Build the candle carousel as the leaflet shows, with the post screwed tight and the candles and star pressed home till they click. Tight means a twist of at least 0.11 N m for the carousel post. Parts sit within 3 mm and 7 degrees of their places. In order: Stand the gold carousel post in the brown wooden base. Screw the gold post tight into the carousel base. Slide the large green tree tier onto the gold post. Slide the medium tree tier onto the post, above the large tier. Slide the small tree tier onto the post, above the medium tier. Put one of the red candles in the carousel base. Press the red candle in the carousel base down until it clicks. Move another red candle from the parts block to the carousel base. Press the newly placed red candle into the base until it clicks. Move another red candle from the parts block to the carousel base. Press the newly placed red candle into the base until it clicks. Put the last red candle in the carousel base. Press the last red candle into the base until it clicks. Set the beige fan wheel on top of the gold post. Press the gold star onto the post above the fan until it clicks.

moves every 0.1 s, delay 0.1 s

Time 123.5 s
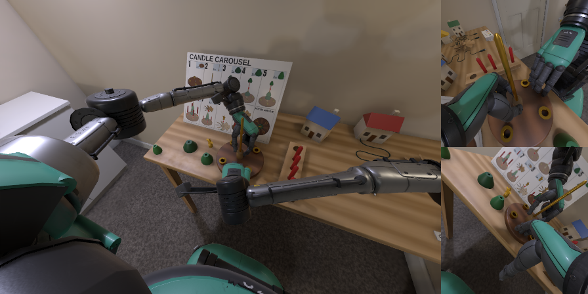C550 R499610300500600503509497600096t515488623i521606624m504607625r487607622l472604602e581544270 L510605332473589464419500559011t516472624i515437625m507455562r490457556l478458551e437548318 E523542

L501502496500547501500
L500502496500547501500e548495495
L500502496500547500500e539493494
Rm501499501 L499502496500547500500e529492494
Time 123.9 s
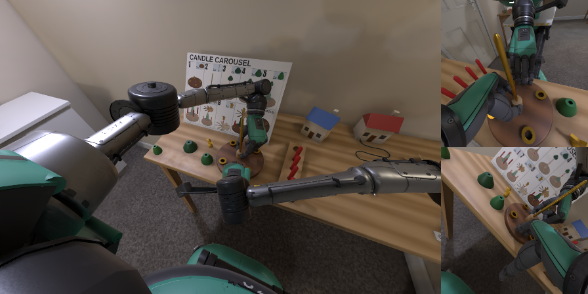C550 R499610300500600503509497600096t515488623i521606624m504606625r487607622l472604602e580544270 L510605331456589490475499597011t516472624i515437624m507455562r490457556l478458551e460546318 E523542

L498501497500547501500e522485496
L498501497500547501500e515480498
L497501498500542501500e509477499
L497501499500534500500
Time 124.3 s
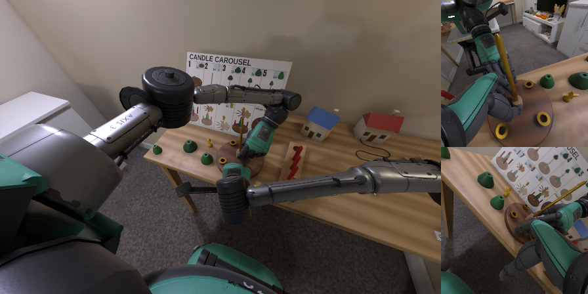C550 R499610300500600503509497600096t515488623i521606624m504607625r487607622l472604602e581544270 L510605331459589520543499590011t516472624i515437624m507455562r490457556l478458551e470539316 E523542

L498501499499523500500e501488500
L498501500499511500500
hold
hold
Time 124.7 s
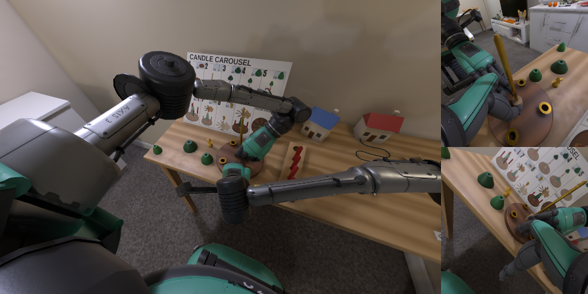C550 R499610300500600502509498600096t515488623i521606624m504607625r487607622l472604602e581544270 L509605331467589531567499575011t516472624i515437624m507455562r490457556l478458551e471534316 E523542

L500501501499496500500t499487497i502512497
L500502502499492499500t500495499i501505499
L500502503499483499500t500501500i500499500
L501502504499473499500t501501500
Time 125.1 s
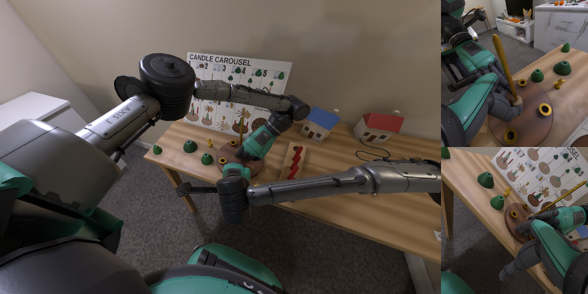C550 R499610300500600502509498600096t515488623i521606624m504607625r487607622l472604602e581544270 L510605331465590527560499580012t515473624i516437625m507455562r490457556l478458551e471534316 E523542

Rm500498502 L501502505499461498500t501502500i500498500e494511502
L501501506499452498500t501502500i500498500e484509503
L500501506499447498500t500502500i500498500e475508506
L499501506499446498500e462505508
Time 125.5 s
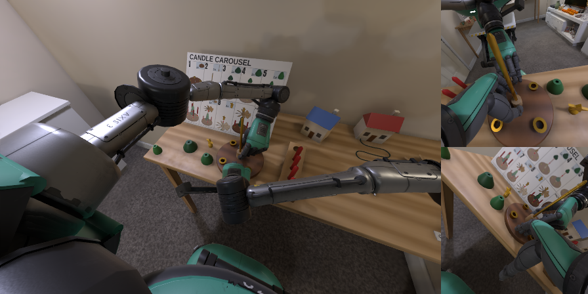C550 R499610300500600503509497600096t515488623i521606624m504606625r487607622l472604602e581544270 L510606332458591501502499600016t516475624i515434625m507455562r490457556l478458551e468539317 E523542

L498500505500447498500e451502509
L498500505500447499500e442500506
Rm501499501 L497499504500446500500e436498501
L497499504500446500500e432496494
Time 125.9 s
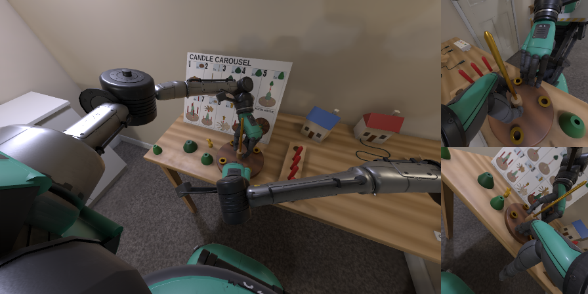C550 R499610300500600503509497600096t515488623i521606624m504606626r487607622l472604602e581544270 L510606332470591471429499571018t516476624i515432625m507455562r490457556l478458551e449540320 E523542

L496499503500447499500e432493488
L496499501500447499500i500501499e435490482
L496499500500448499500e443488479
L496500500501451499500e453484478
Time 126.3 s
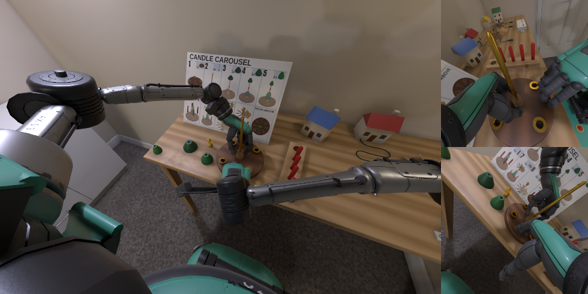C550 R499610300500600503509497600096t515488623i521606624m504606625r487607622l472604602e581544270 L509606332499591459400498499017t516476624i515433625m507455562r490457556l478458551e421537315 E523542

L497500499500460499500i500501500e468484483
L499499499500471499500
L499500499500477500500
Rm501498501 L499500499500478500500
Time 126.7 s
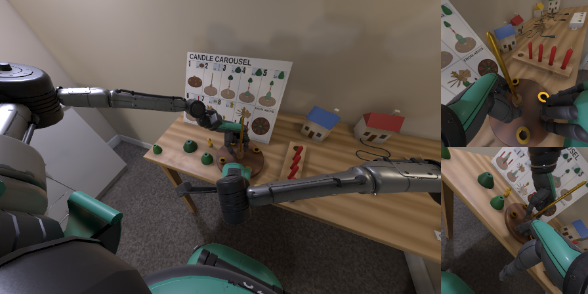C550 R499610300500600503509497600096t515488623i521606624m504607625r487607622l472604602e581544270 L509606332521591465415499447017t516476624i515433624m507455562r490457556l478458551e407530308 E523542

L499500498499478500500e494496495
L499500499499477500500e490512493
L498500500500475500500
L498500501500481500500
